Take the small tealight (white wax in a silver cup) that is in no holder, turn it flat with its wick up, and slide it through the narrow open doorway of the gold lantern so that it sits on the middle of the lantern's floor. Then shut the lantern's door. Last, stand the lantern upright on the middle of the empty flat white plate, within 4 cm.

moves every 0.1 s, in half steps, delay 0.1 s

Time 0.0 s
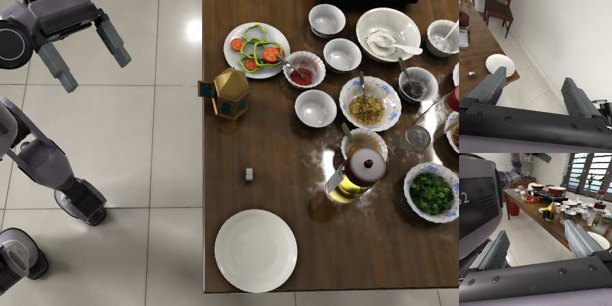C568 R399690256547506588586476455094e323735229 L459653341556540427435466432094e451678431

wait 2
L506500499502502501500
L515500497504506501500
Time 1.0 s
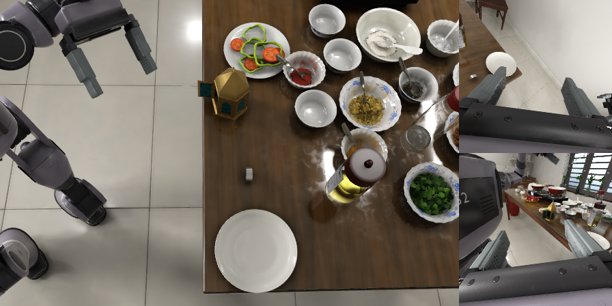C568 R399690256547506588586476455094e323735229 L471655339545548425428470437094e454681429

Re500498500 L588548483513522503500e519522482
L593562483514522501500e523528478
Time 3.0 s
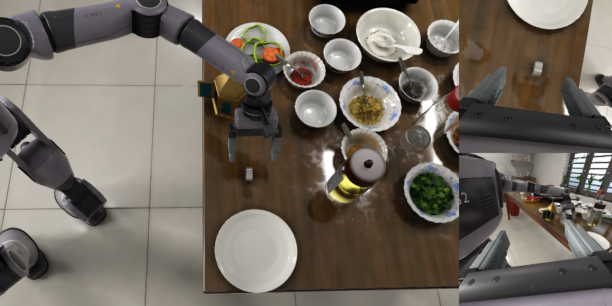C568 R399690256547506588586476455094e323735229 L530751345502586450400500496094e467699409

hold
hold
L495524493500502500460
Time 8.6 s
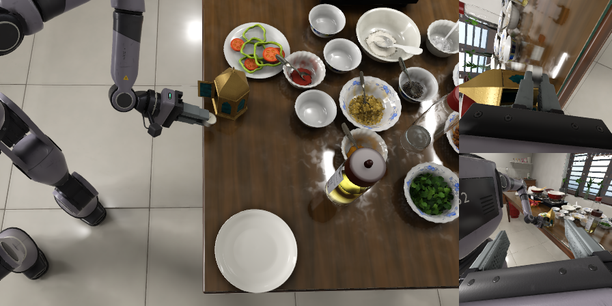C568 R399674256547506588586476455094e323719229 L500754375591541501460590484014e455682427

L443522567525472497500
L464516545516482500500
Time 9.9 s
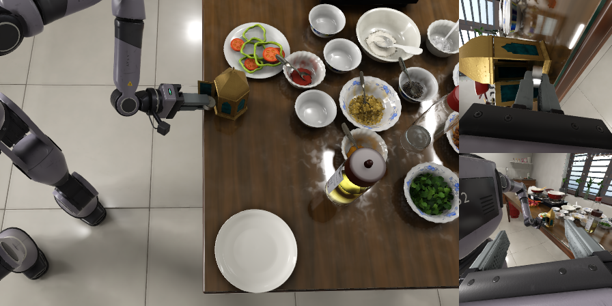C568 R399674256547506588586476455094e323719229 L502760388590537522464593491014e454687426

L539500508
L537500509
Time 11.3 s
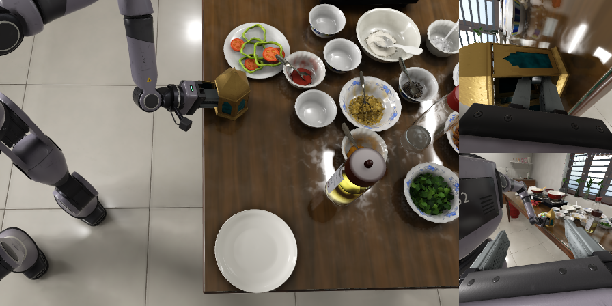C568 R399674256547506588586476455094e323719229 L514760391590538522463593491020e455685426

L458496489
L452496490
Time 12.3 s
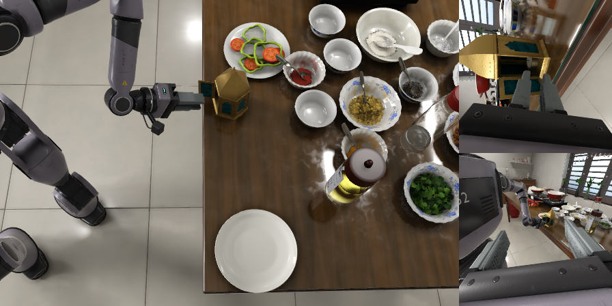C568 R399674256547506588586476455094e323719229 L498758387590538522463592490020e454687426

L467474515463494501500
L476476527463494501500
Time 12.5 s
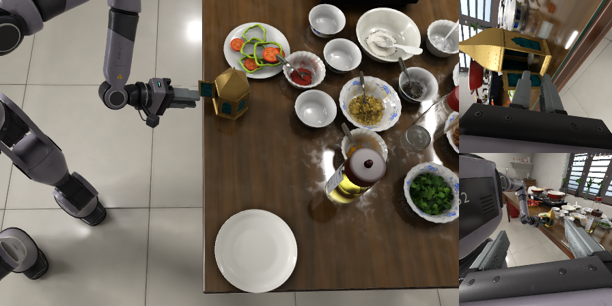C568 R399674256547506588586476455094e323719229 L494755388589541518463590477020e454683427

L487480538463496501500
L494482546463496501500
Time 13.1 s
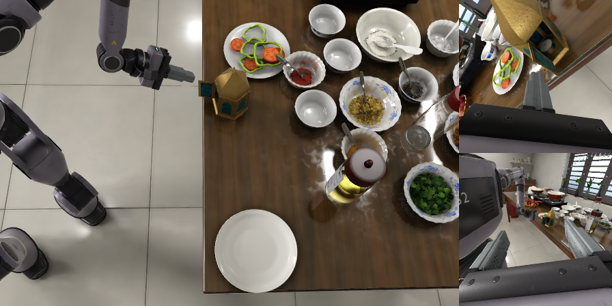C568 R399674256547506588586476455094e323719229 L492750401588548504464572441000e453660429

L532498492468496502500
L527500476470496502500
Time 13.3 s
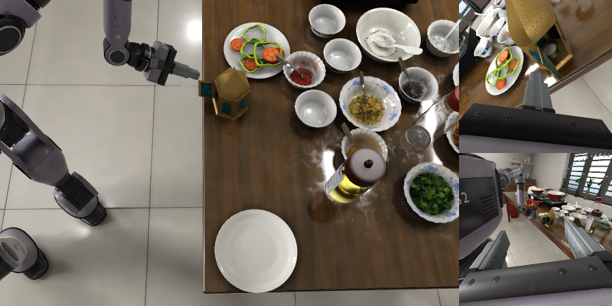C568 R399674256547506588586476455094e323719229 L496749402587549500464563431000e453656429

L513500462469496503500
L502500456466496501500
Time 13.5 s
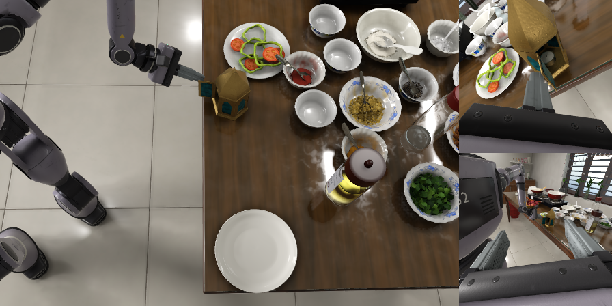C568 R399674256547506588586476455094e323719229 L499749399587549495465555424000e452656429

L505500455463496501500
L515500458465496502500
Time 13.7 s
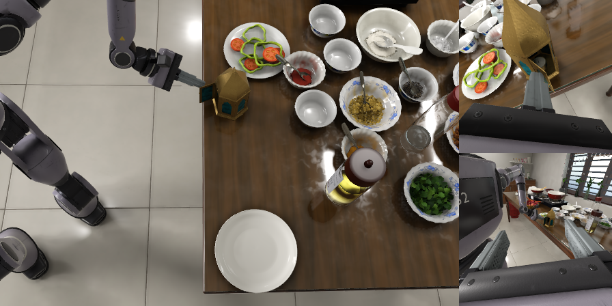C568 R399674256547506588586476455094e323719229 L498749394587549490466544417000e452657429

L526500467468496502500
L529500477468496502500
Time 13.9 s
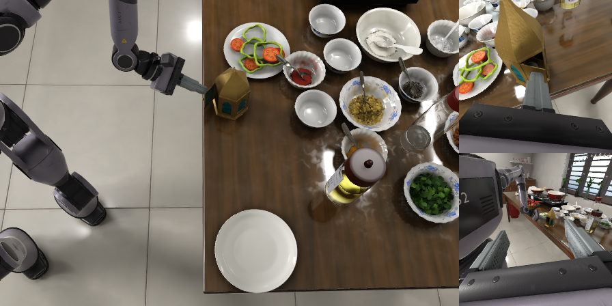C568 R399674256547506588586476455094e323719229 L501749389587548485467532411000e452658429

L527500488472496500500
L524500496479496501500
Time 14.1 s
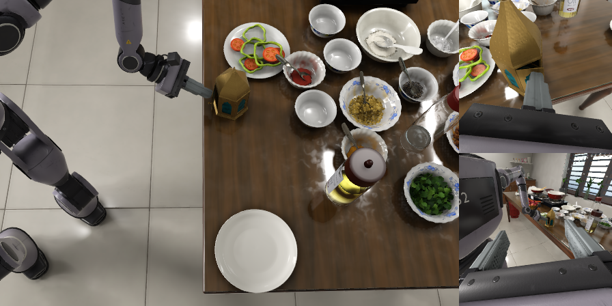C568 R399674256547506588586476455094e323719229 L504749387587546481468521408000e452659430

L513500500489498501500
L500500500494500501540
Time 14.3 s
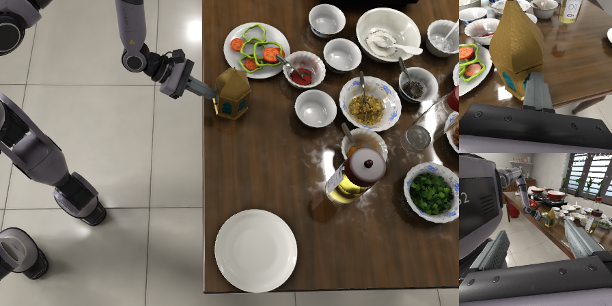C568 R399674256547506588586476455094e323719229 L506749387587545479470515406000e452660430

L474500500492500501540
L457502506484498500540
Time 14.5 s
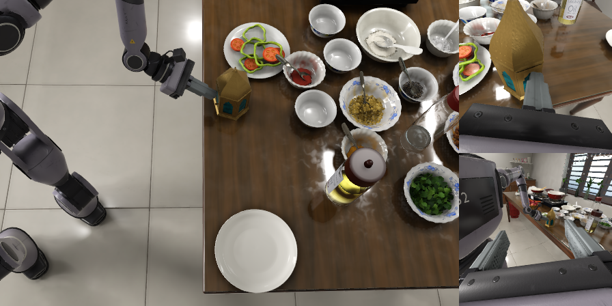C568 R399674256547506588586476455094e323719229 L506749387587545478469513406000e452660430

L477514535482496501540
L506526559482498501540
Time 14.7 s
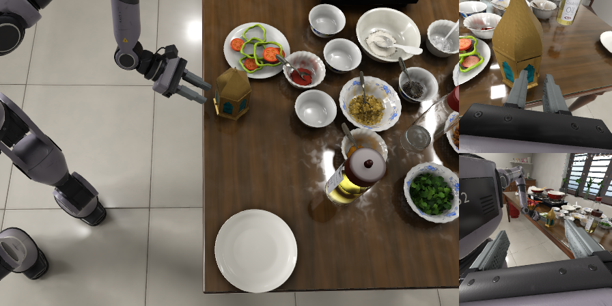C568 R399674256547506588586476455094e323719229 L501750388587544476470506405039e452659430

L513520544489500501540
L503508515497500500526
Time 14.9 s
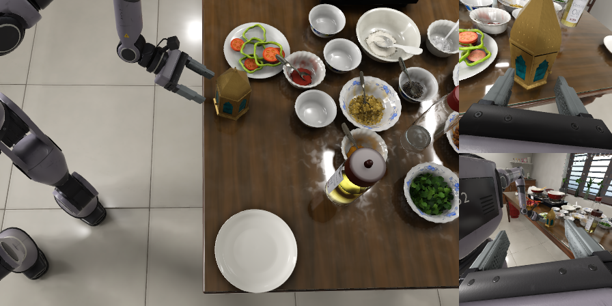C568 R399674256547506588586476455094e323719229 L502753395587542474471500404079e452660430

hold
hold
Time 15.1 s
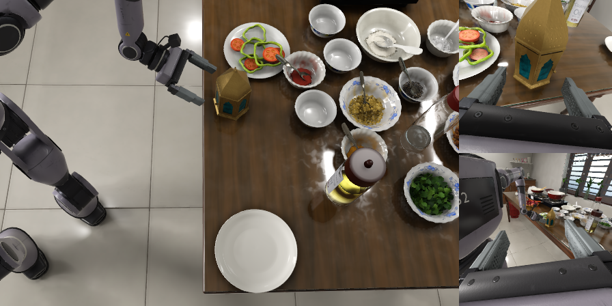C568 R399674256547506588586476455094e323719229 L502753396587542474471500404094e452660430

L522504495500502500500
L542508490500504500500
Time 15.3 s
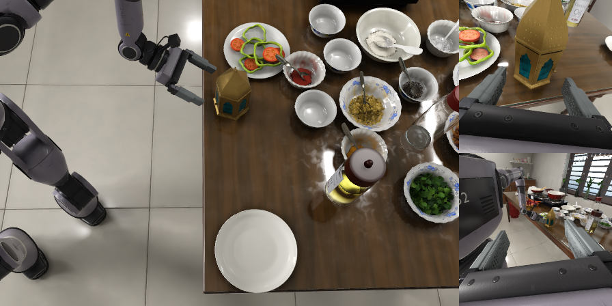C568 R399674256547506588586476455094e323719229 L503754396587542474471500404094e452661430

L548508488500504500500
L547502486
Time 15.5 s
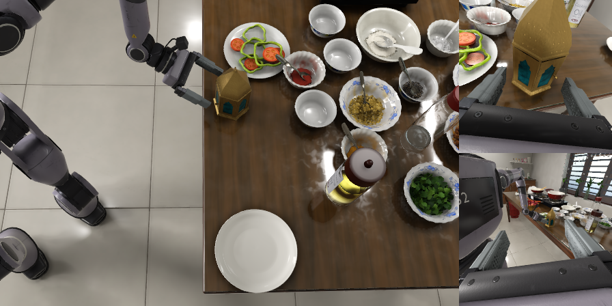C568 R399674256547506588586476455094e323719229 L508754394586542472469500405094e453662430

L545500485
L541500487
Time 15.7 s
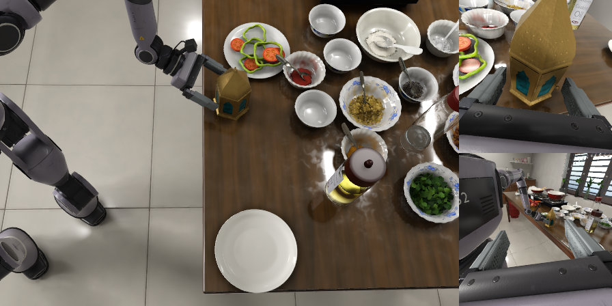C568 R399674256547506588586476455094e323719229 L513754393586542472469500405094e453663430

L537500489
L527500491
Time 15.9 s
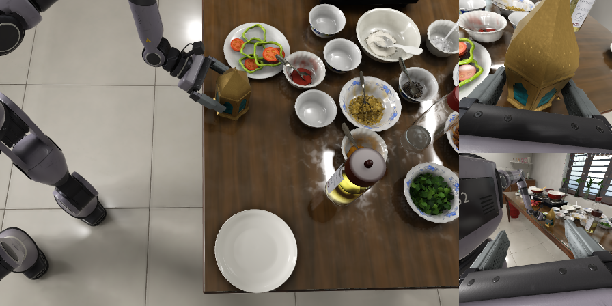C568 R399674256547506588586476455094e323719229 L518755392586542472469500405094e453665430

L515500494
hold
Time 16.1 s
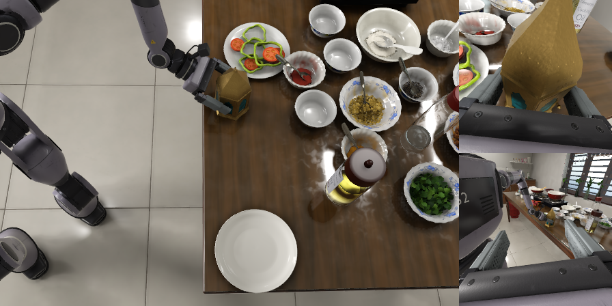C568 R399674256547506588586476455094e323719229 L520755391586542472469500405094e453666430

hold
L500498500500500500460
L500498500500500500460
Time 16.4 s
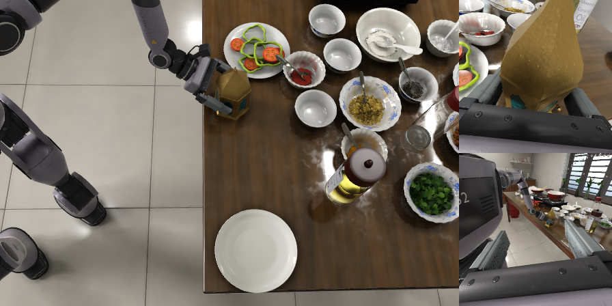C568 R399674256547506588586476455094e323719229 L521755390586542472469500405094e453666430

L500500500500500500460
hold
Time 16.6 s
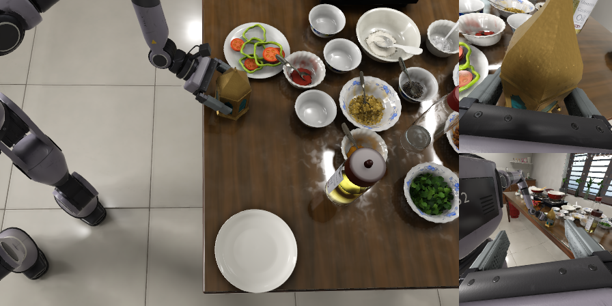C568 R399674256547506588586476455094e323719229 L521754390586542472469500405094e453666430

hold
L499500502500500500490
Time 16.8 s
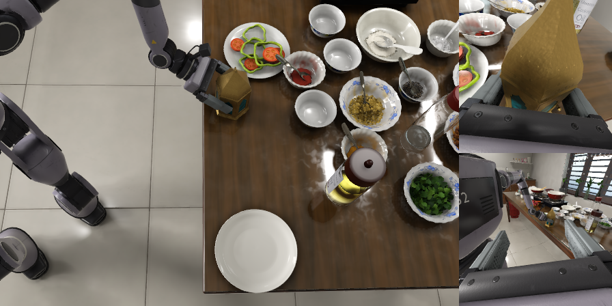C568 R399674256547506588586476455094e323719229 L521754390586542472469500405085e453666430

L498496499500500500490
L499478494500500500490
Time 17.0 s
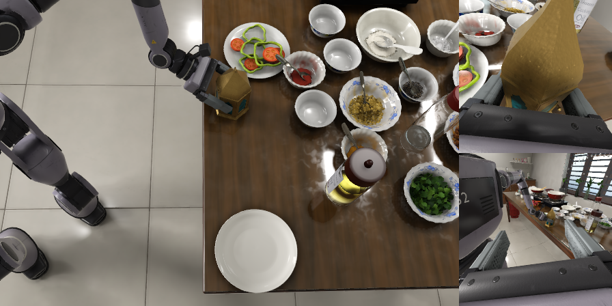C568 R399674256547506588586476455094e323719229 L520754391586542472469500405085e453666430

L503454487
L507446469500502500500
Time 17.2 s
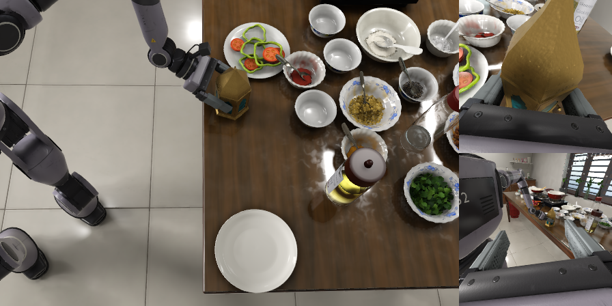C568 R399674256547506588586476455094e323719229 L521752390586543472469500405085e453664430

L509454451500504500500
L513474426500506500500
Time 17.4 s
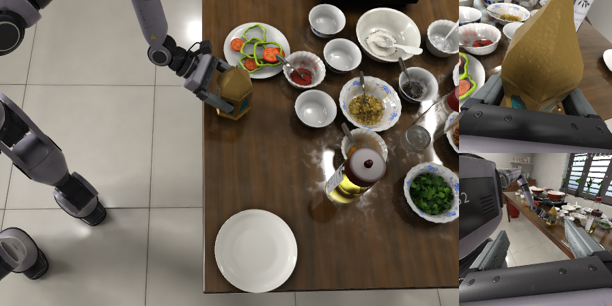C568 R399674256547506588586476455094e323719229 L521746386586543471468500405085e452660430

L515490407500508500500
L513498398498508499500
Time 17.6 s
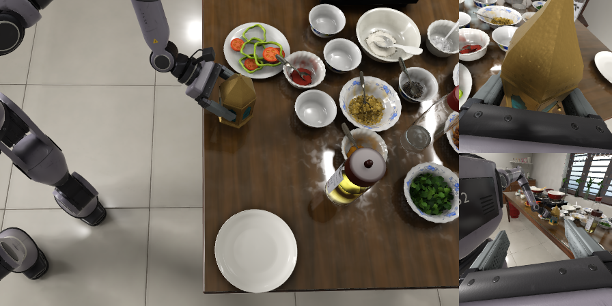C568 R399674256547506588586476455094e323719229 L523744377585543469465500406085e453661430

L515500399500508497500
L515500399501510498500
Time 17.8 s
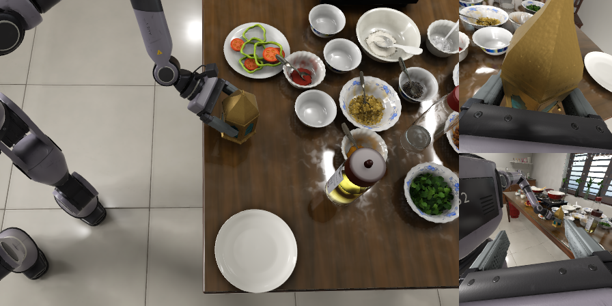C568 R399674256547506588586476455094e323719229 L524744366584542466463500407085e454667429

L515500399500510500500
L515500399500508500500
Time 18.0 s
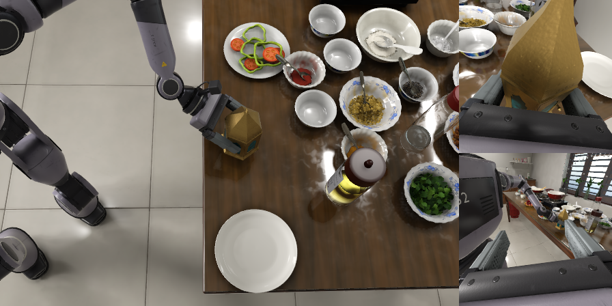C568 R399674256547506588586476455094e323719229 L526744355583542463459500409085e456675427

L515500399500508500500
L515500399500510500500e521562448
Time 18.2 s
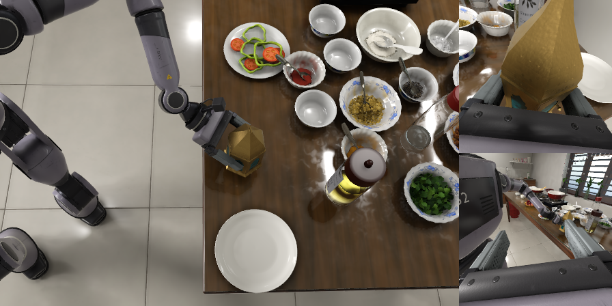C568 R399674256547506588586476455094e323719229 L528744343582543461457500410085e457683424

L515500399498510499500e523554439
L515500399500508500500
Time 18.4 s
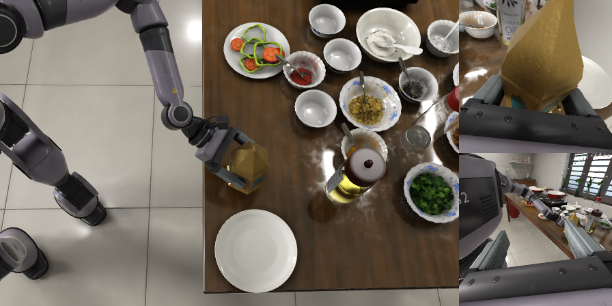C568 R399673256547506588586476455094e323719229 L530744332580543458453500411085e459691418

L512502399500508500500
L513500400501508498500
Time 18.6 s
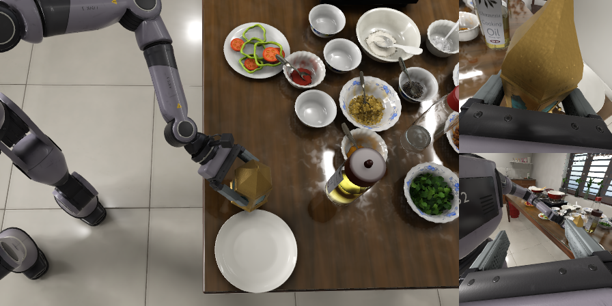C568 R399674256547506588586476455094e323719229 L531744321579543456451500413085e462696411

L513502400501508498500
L513504410500506500500
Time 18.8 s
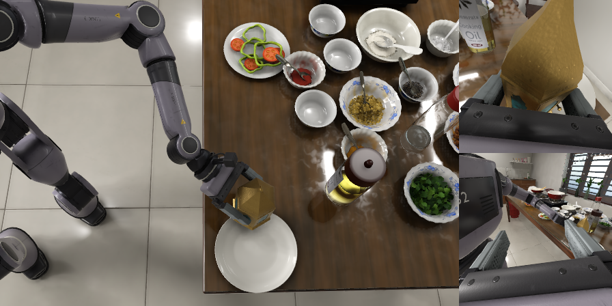C568 R399674256547506588586476455094e323719229 L533744310578542453448500414085e464701403

L510508423498504499500
L510510433498502499500
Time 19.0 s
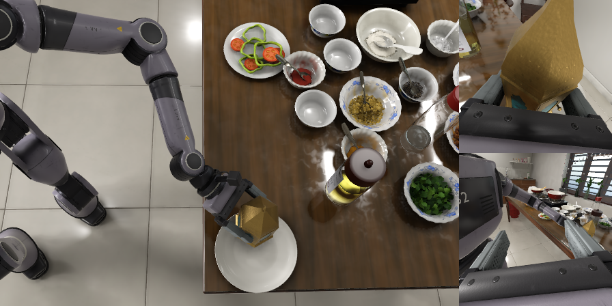C568 R399674256547506588586476455094e323719229 L534745300577543452447500415085e465704394

L508512442
L505508465
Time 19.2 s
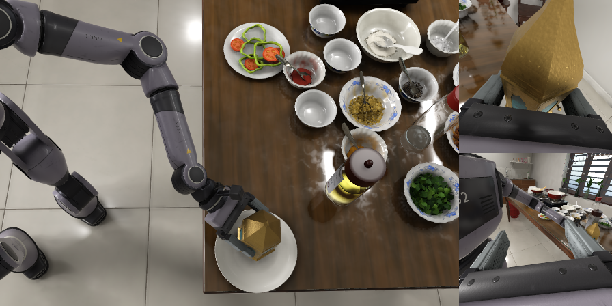C568 R399674256547506588586476455094e323719229 L535746293576542451446500416085e466706387

L500504490
hold
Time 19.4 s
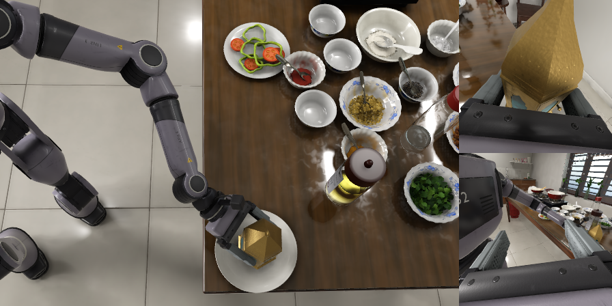C568 R399674256547506588586476455094e323719229 L536747290576542451446500416085e466707382

hold
L498512499
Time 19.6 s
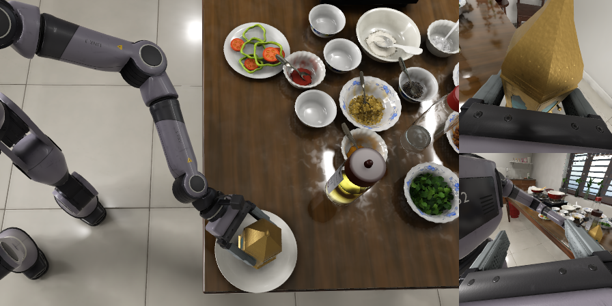C568 R399674256547506588586476455094e323719229 L536747290576542451446500416085e466707382

L497524497
L497526497
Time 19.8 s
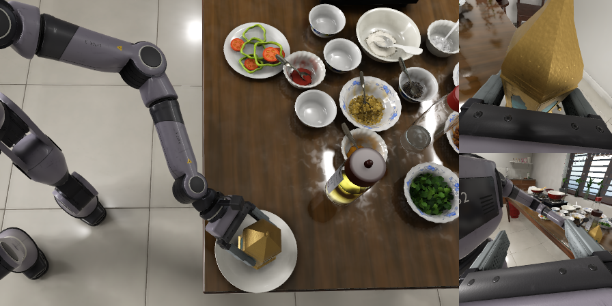C568 R399674256547506588586476455094e323719229 L536749290576542451446500416085e465708381

L498520499
L498516499
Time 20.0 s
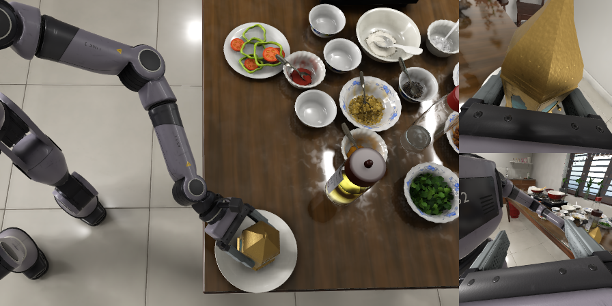C568 R399674256547506588586476455094e323719229 L535752290576542451446500416085e464709380

L497512500
L499514502
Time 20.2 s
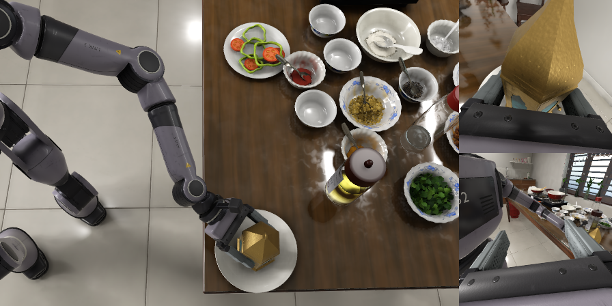C568 R399673256547506588586476455094e323719229 L535752290577542451446500416085e464710380

hold
hold
L499514502502500501510
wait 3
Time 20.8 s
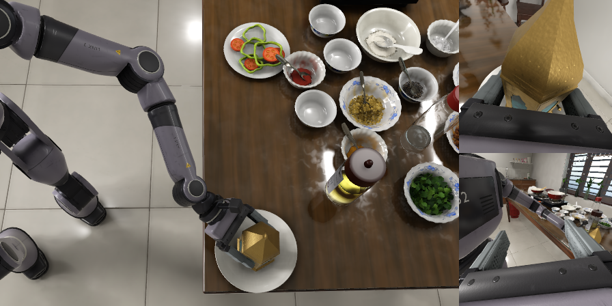C568 R399674256547506588586476455094e323719230 L535752290577542451446500416085e464710380

hold
hold
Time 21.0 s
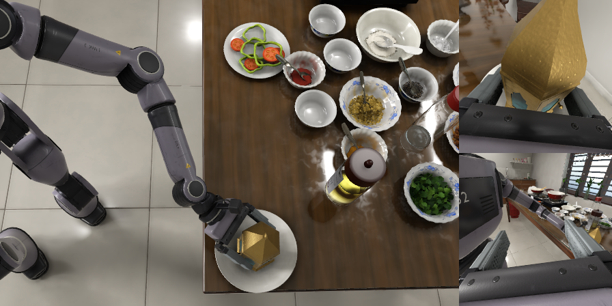C568 R399674256547506588586476455094e323719229 L535754290576543451446500416094e464711379

L489500507
L471500517
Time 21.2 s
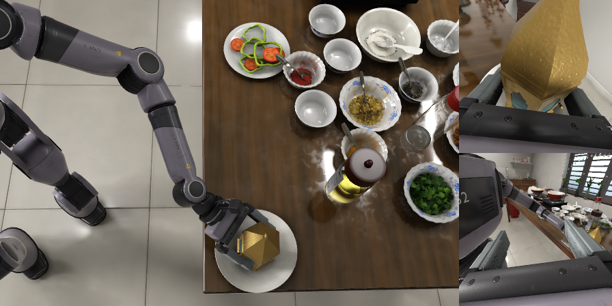C568 R399674256547506588586476455094e323719229 L535754290576542451446500416094e464711379

L457496527
L455492531
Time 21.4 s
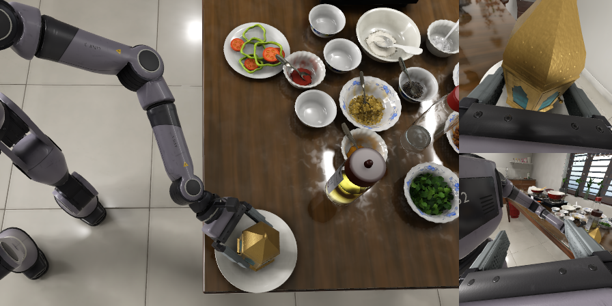C568 R399674256547506588586476455094e323719229 L532754291576543451446500416094e463711382

L454486532
L448476533
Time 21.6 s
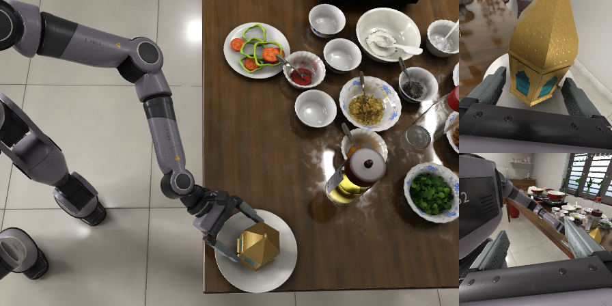C568 R399673256547506588586476455094e323719229 L527753295576542451446500416094e463711388

L445466533
L446462536
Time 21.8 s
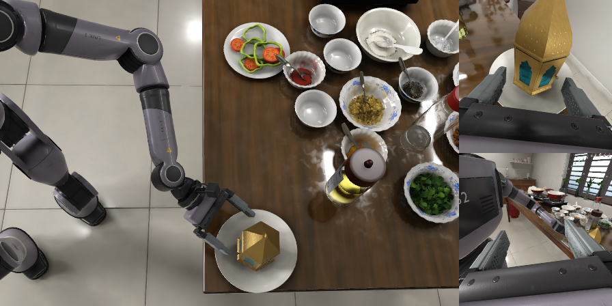C568 R399674256547506588586476455094e323719229 L522751298576542451446500416094e462709393

L459470529
L480486512
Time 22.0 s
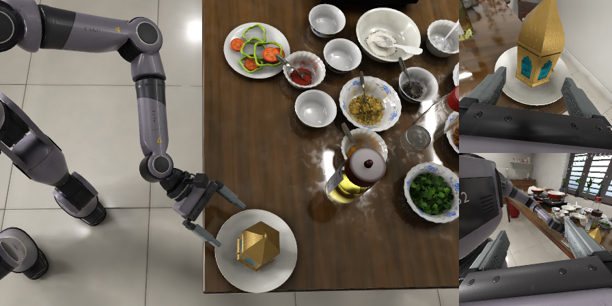C568 R399674256547506588586476455094e323719229 L516747302576542451446500416094e462707399

hold
L501500498
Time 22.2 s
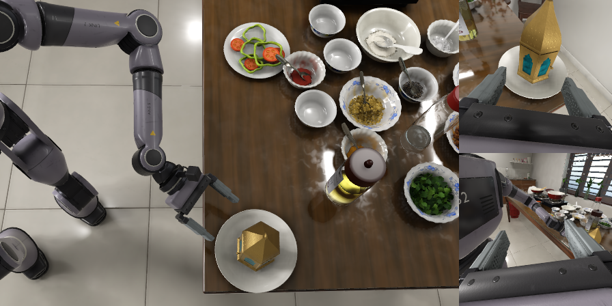C568 R399673256547506588586476455094e323719229 L513745304576542451446500416094e462706401

hold
hold
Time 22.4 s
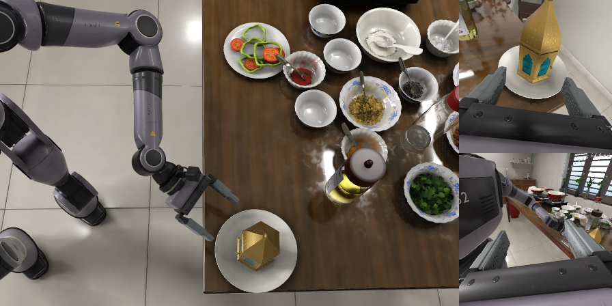C568 R399674256547506588586476455094e323719229 L513745304576542451446500416094e462706401

hold
hold
